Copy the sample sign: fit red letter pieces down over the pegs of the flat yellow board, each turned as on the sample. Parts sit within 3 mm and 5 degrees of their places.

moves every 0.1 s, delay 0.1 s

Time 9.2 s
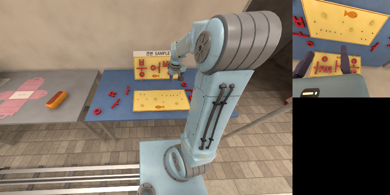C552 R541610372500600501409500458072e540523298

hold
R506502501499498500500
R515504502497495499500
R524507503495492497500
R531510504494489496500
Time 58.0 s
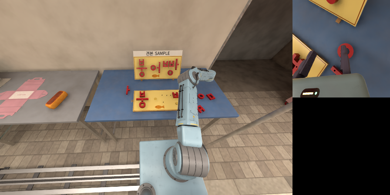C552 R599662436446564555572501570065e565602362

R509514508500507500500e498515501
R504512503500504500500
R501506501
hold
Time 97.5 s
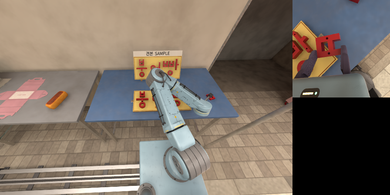C552 R604660362536568563587499451059e515593357

R485496514500481501500
R484497513500481501500
R484498513501481500500
R484498514501481500500
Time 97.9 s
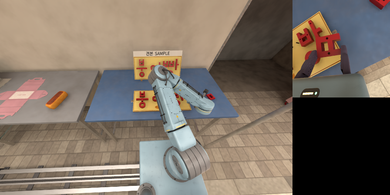C552 R596658368516568571598500478059e519589357

R485499514500481500500e509497500
R485499513500480501500e508499502
R485500512500481501500e507499502
R485500513500481500500e506497501
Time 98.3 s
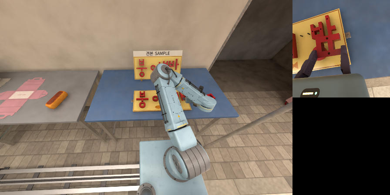C552 R590657374495568573600500507059e522587357

R484500513500481500500
R485500513500481500500
R485500512500481500500
R485500512500481500500
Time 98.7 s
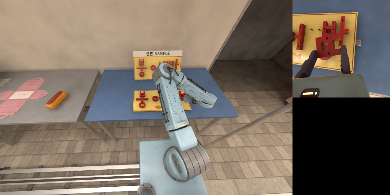C552 R583658379474568568593499536059e524587358

R485500512500481500500
R485500513500481500500
R484500513500481501500
R484500513499481500500
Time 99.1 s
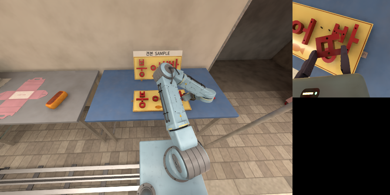C552 R576658385455568558579500561059e525587358

R485501513500481500500
R484501512500481500500e501507502
R485502512500481500500
R484502513500481500500
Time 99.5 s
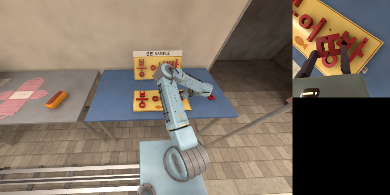C552 R569658390441569543558500581059e525589359

R484503514500481501500
R484504513500481500500
R484505513500482500500
R483506514500482500500
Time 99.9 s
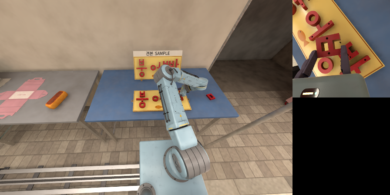C552 R561660396431568524533500595059e526592360

R484508514500481500500
R485511513500482500500
R488513510500484500500
R491514507500487500500
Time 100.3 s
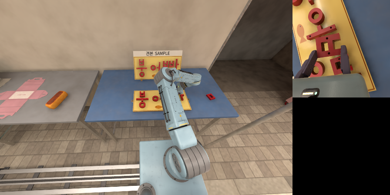C552 R555664401427568505506500600059e527597361

R495513504500491500500
R499509501500493500500
R500504500
R500501500
